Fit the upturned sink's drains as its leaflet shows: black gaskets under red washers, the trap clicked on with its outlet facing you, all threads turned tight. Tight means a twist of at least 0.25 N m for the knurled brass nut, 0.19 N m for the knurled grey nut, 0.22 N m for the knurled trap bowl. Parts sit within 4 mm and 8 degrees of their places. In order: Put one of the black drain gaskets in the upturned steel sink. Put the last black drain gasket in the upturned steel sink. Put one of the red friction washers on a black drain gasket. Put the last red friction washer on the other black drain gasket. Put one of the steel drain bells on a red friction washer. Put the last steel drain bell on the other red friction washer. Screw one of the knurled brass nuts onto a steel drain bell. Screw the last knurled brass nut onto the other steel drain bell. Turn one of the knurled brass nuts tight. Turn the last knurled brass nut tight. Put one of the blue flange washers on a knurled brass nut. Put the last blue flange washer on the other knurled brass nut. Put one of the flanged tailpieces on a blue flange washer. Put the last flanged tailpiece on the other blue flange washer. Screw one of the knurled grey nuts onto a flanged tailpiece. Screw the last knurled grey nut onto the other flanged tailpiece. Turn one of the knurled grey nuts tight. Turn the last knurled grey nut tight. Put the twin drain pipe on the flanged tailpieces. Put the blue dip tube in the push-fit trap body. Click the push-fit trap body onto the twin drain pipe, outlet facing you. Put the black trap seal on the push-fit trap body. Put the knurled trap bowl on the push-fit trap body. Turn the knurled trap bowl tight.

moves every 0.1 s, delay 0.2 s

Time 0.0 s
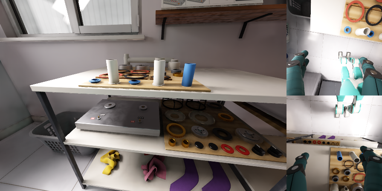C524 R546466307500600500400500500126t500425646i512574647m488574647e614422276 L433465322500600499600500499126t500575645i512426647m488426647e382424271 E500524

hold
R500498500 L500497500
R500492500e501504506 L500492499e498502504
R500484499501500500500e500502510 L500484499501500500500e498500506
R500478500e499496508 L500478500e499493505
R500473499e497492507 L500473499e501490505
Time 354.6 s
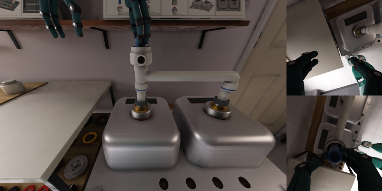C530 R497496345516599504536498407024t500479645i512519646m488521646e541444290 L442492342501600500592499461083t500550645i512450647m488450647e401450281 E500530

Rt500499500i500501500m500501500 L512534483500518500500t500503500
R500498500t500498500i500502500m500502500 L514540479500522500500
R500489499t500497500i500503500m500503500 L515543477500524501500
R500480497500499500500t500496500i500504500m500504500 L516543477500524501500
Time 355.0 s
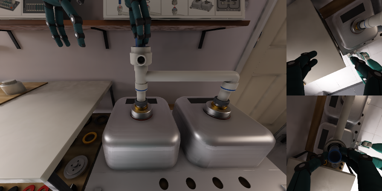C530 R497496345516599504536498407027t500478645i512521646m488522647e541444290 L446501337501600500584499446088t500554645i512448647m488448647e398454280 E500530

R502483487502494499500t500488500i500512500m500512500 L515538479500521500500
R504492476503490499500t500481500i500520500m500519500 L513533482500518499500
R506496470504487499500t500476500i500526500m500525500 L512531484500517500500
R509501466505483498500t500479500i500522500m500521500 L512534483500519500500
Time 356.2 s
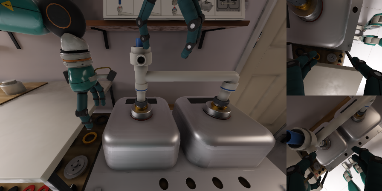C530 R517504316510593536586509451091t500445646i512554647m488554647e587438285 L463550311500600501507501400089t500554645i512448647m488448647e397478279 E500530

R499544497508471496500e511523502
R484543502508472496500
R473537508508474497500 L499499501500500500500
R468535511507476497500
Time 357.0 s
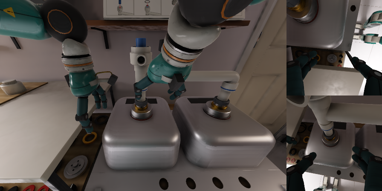C530 R508536318484583554597502524092t500445646i512554647m488554647e586457289 L463550310500600501506501400089t500554645i512448647m488448647e397478279 E500530

R496505501501497500500
hold
hold
hold
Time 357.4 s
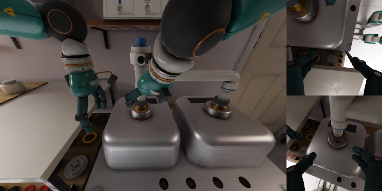C530 R502541320479581555593500536092t500445646i512554647m488554647e581460291 L463550310500600501506501400089t500554645i512448647m488448647e397478279 E500530

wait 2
B500502500
B500504500
B500505500
B500507500
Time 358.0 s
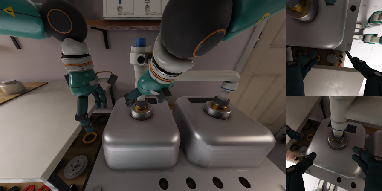C530 R502541320478580555593500536092t500445646i512554647m488554647e581460291 L463550310500600501506501400089t500554645i512448647m488448647e396478279 E500530

B500510500
B500512500
B499513500
B499515500
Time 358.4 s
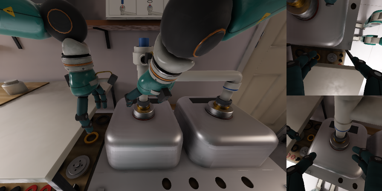C530 R502541320478580555593500536092t500445646i512554647m488554647e580460291 L463550310500600501506501400089t500554645i512448647m488448647e396478279 E500530

B500517500
B500519500
B500521500
B500523500
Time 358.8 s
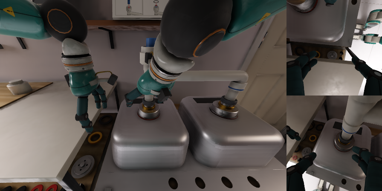C530 R502541320479580555593500536092t500445646i512554647m488554647e581460291 L463550310500600501506501400089t500554645i512448647m488448647e396478279 E500530

B499525500
B499526500
B499527500
B500529500
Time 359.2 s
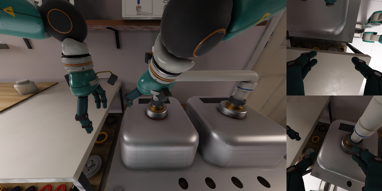C530 R502541320479580555593500536092t500445646i512554647m488554647e581460291 L463550310500600501506501400089t500554645i512448647m488448647e397478279 E500530

B500530500
B499532500
B499533501
B499534501
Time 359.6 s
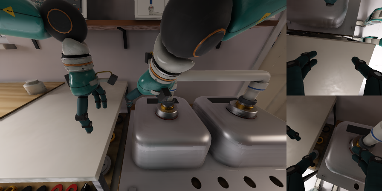C530 R502541320479580555593500536092t500445646i512554647m488554647e581460291 L463550310500600501506501400089t500554645i512448647m488448647e397478279 E500530

B500535500
B500536500
B499537500
B499538500
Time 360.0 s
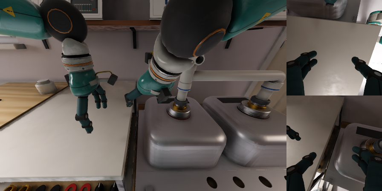C530 R502541320479580555593500536092t500445646i512554647m488554647e579460291 L463550310500600501506501400089t500554645i512448647m488448647e395478279 E500530

B499539500
B499539500
B499539500
B500540500
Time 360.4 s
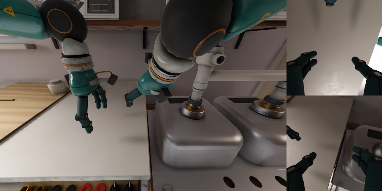C530 R502541320479580555593500536092t500445646i512554647m488554647e581460291 L463550310500600501506501400089t500554645i512448647m488448647e397478279 E500530

B500540500
B499540500
B499540500
B499540500
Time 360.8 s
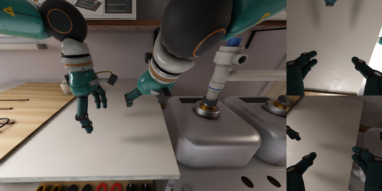C530 R502541320479580555593500536092t500445646i512554647m488554647e581460291 L463550310500600501506501400089t500554645i512448647m488448647e397478279 E500530

B499540500
B499540500
B499540500
B500539500
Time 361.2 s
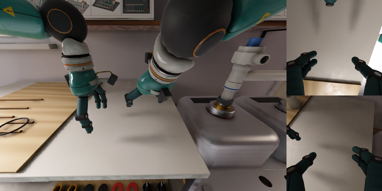C530 R502541320479580555593500536092t500445646i512554647m488554647e581460291 L463550310500600501506501400089t500554645i512448647m488448647e397478279 E500530

B500538500
B499538501
B499537501
B499536500
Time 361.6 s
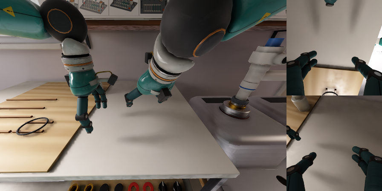C530 R502541320479580555593500536092t500445646i512554647m488554647e579460291 L463550310500600501506501400089t500554645i512448647m488448647e395478279 E500530

B499535500
B499534500
B500533500
B500532500
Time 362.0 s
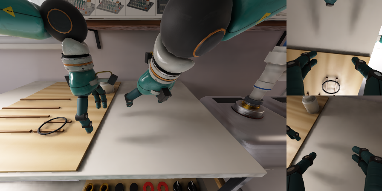C530 R502541320479580555593500536092t500445646i512554647m488554647e580460291 L463550310500600501506501400089t500554645i512448647m488448647e395478279 E500530

B500530500
B499529500
B499527500
B499526500
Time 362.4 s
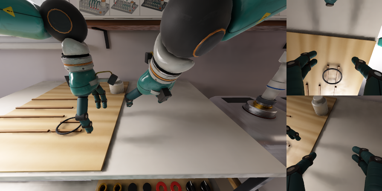C530 R502541320479580555593500536092t500445646i512554647m488554647e580460291 L463550310500600501506501400089t500554645i512448647m488448647e395478279 E500530

B500524500
B500523500
B500521500
B499519500
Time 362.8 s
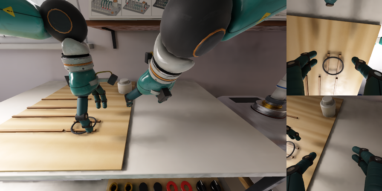C530 R502541320479580555593500536092t500445646i512554647m488554647e581460291 L463550310500600501506501400089t500554645i512448647m488448647e397478279 E500530

B499517500
B500515500
B500513500
B500512500
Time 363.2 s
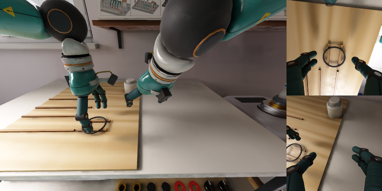C530 R502541320479580555593500536092t500445646i512554647m488554647e581460291 L463550310500600501506501400089t500554645i512448647m488448647e397478279 E500530

B500510500
B500507500
B500505500
B500503500
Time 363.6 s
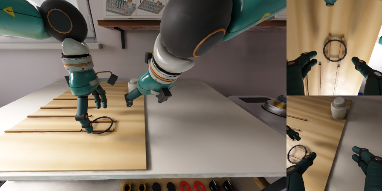C530 R502541320479580555593500536092t500445646i512554647m488554647e581460291 L463550310500600501506501400089t500554645i512448647m488448647e397478279 E500530

hold
hold
hold
R498500513
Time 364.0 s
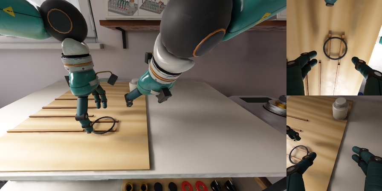C530 R502541320479580555593500536092t500445646i512554647m488554647e581460291 L463550310500600501506501400089t500554645i512448647m488448647e397478279 E500530

R494500528
R491500541
R490500549 L501500500
R490500553e480499504 L508500500
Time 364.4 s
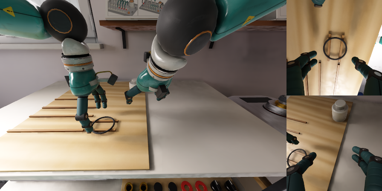C530 R501541326479580555593500536092t500445646i512554647m488554647e580460291 L463550310500600501506501400089t500554645i512448647m488448647e397478279 E500530

R490499553500500500500 L513500500500501500500
R490499553 L510500500
R490501553
R490500551
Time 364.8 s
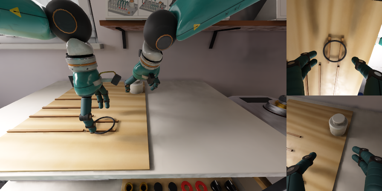C530 R496541348479581555593500536092t500445646i512554647m488554647e572460293 L466550310500600501505501400089t500554645i512448647m488448647e399478280 E500530

R490500549500501500500
R492500540
R495501529
R498501515
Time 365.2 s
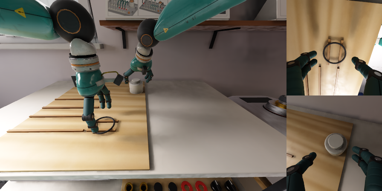C530 R491541371479581555593500536092t500445646i512554647m488554647e558467294 L467550310500600501505501400089t500554645i512448647m488448647e400478281 E500530

hold
hold
hold
R500500500
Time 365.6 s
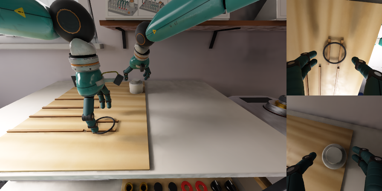C530 R490541378479581555593500535092t500445646i512554647m488554647e550472293 L467550310500600501505501400089t500554645i512448647m488448647e400478281 E500530

hold
hold
R500507501 L499507499
R499513501 L498513499
R499517500 L498516499
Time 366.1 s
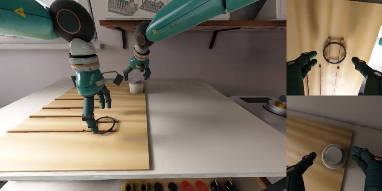C530 R490541378479581555594500535092t500445646i512554647m488554647e550471293 L467550310500600501505501400089t500554645i512448647m488448647e400478281 E500530

R499514501 L499514500
R500514500 L500513500
R501513500 L500511500
R500508500
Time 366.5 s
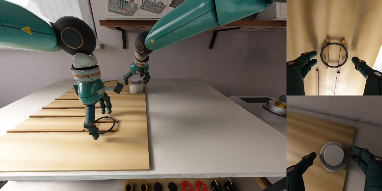C530 R490548379479581555594500535092t500445646i512554647m488554647e548476292 L467556310500600501505501400089t500554645i512448647m488448647e400481280 E500530

L500502500
hold
hold
Lt500494500i500503500m500503500
Lt500487500i500511500m500511500
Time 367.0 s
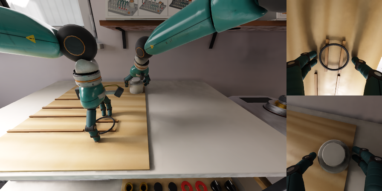C530 R490550379479581555594500535092t500445646i512554647m488554647e546479291 L467559310500600501505501400089t500554645i512448647m488448647e400483280 E500530

hold
Lt500501500i500499500m500499500
Lt500503500i500497500m500497500
Lt500501500i500499500m500498500
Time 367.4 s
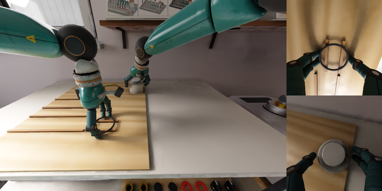C530 R490550379479581555594500535092t500445646i512554647m488554647e546479292 L467559310500600501505501400071t500544646i512456647m488456647e400483280 E500530

Lt500499500
Lt500498500m500502500
Lt500496500i500504500m500504500
hold
Lt500501500i500504500m500504500
Rt500507500i500495500m500496500 Li500499500m500504500
Lt500498500i500501500m500500499
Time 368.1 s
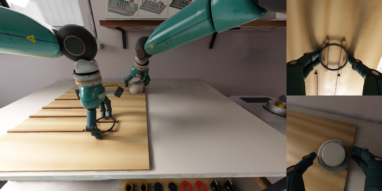C530 R490550379479581555594500535092t500445646i512554647m488554647e547479292 L467559310500600501505501400071t500544646i512456647m488456647e400483280 E500530

Rt500505500i500495500m500496500
Ri500495500m500496500 Lm500499500
Ri500495500m500496500 Lt500497500m500501500
Rt500501500i500495500m500496500 Li500502500
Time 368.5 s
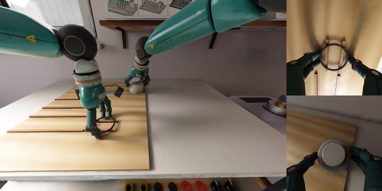C530 R490550379479581555594500535081t500451646i512549647m488550647e547479292 L467559310500600501505501400070t500544646i512456647m488456646e400483280 E500530

Rt500502500i500495500m500496500
Rt500503500i500495500m500495500 Lt500498500m500502500
Rt500503500i500495500m500495500
Rt500499500i500500501m500495500 Lt500498500i500502500m500502500
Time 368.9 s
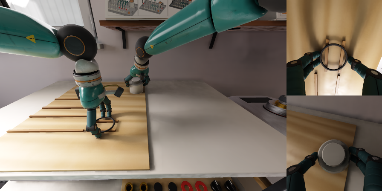C530 R490550379479581555594500535076t500452646i512544647m488546647e547479292 L467559310500600501505501400068t500542646i512457647m488457647e400483280 E500530

Ri500501500m500500499
Rt500508500i500494500m500495500 Lt500498500m500502500
Rt500521498i500485498m500487499 Li500502500
Rt500530495i500477496m500479497 Lt500498500m500502500
Rm500478497
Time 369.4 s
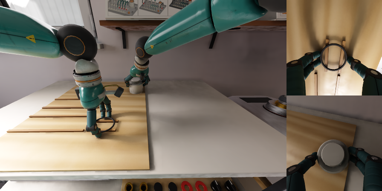C530 R490550379479581555594500535074t500452646i512543647m488543646e547479292 L467559310500600501505501400066t500541646i512458647m488458647e400483280 E500530

Rt500530494i500475495m500476496 Lt500498500i500502500m500502500
Rt500529494
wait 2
R501489498
R502477496
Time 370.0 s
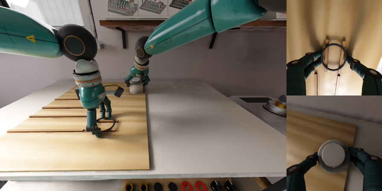C530 R490550379479581555594500535069t500455645i512541647m488542646e546479292 L467559310500600501505501400063t500540646i512460647m488460647e400483280 E500530

R507469487
R512468475
R516465469
R517464466
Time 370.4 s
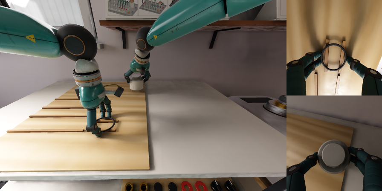C530 R492540374479581555594500535069t500455645i512541647m488542647e558466294 L467559310500600501505501400062t500539646i512460647m488460647e400483280 E500530

R518464466
R517464466 L500499500
R517464465 L500493500
R517463465 L500486500
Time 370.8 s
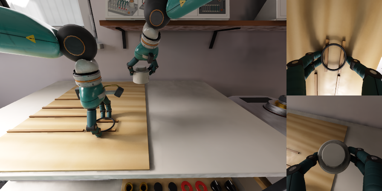C530 R499525360479581556594500535069t500455645i512541647m488542647e574451292 L467559310500600501505501400062t500539646i512460647m488460647e400483280 E500530

R517462466 L500480503
R517463466e526470482 L500477506
R517463466 L500469512
R517463466 L500461517
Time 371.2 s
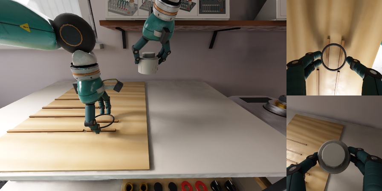C530 R506511347479581555594500535069t500455645i512541647m488542647e584441287 L467554311500600501505501400062t500539646i512460647m488460647e400480280 E500530

R517463466 L501457519
R517463466 L502456520
R516464466 L506455520
R516465468e519480474 L510455519
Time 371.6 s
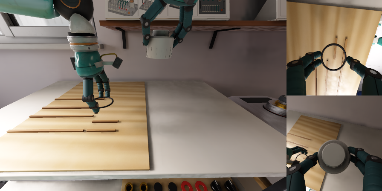C530 R514495332479581555594500535069t500455645i512541647m488542647e596430278 L467538317500600501505501400062t500539646i512460647m488460647e401472282 E500530

R513472474e516483477 L515458519
R509480482 L520460519
R505489491 L525462518
L528463517500500500500
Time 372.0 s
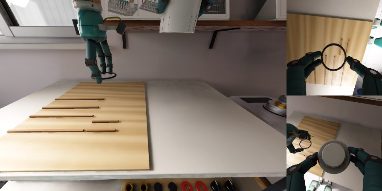C530 R521480317479581555593500536069t500455645i512541647m488542647e605421266 L472516327500600501505501400062t500539646i512460647m488460647e410461288 E500530

L530465516
L530465516
L530466515
L529468514
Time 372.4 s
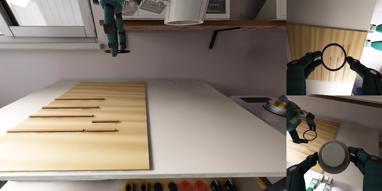C530 R522478316479581555593500536069t500455645i512541647m488542647e606421265 L484500335500600500505500400062t500539646i512460647m488460647e427452292 E500530

L523475512
L516482509
L508491504
hold
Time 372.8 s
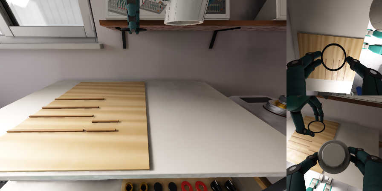C530 R522478316479581555593500535069t500455645i512541647m488542647e606421265 L495488340500600501505501400062t500539646i512460647m488460647e439447292 E500530

hold
hold
hold
hold
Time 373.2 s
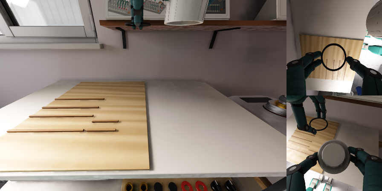C530 R522478316479581555593500536069t500455645i512541647m488542647e606421265 L497486341500600501505501400062t500539646i512460647m488460647e443445292 E500530

B500499500
B500497500
B500495500
B500493500
B500491500
